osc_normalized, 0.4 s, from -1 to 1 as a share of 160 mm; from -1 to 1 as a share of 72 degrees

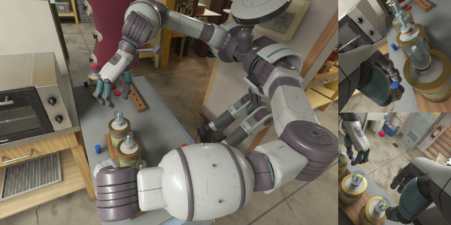R 782 226 271, 0 2 -100, 85 53 1, 47, tips 22 24 153, 34 91 155, 9 92 155. L 818 489 112, 0 0 -100, -36 93 0, 14, tips 21 -38 153, 34 -71 155, 9 -73 154. Camera 783 772 673, -27 -71 -64, -96 27 11

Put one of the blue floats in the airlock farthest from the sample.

[0.000, 0.000, 0.000, 0.000, 0.000, 0.000, 0.20, 0.000, 0.000, 0.000, 0.000, 0.000, 0.000, 0.000, 0.000, 0.000, -0.111, -0.020, 0.562, 0.000, 0.000, 0.000, 1.00, 0.002, -0.014, -0.002, -0.006, 0.005, -0.005, -0.005, 0.007, -0.006]
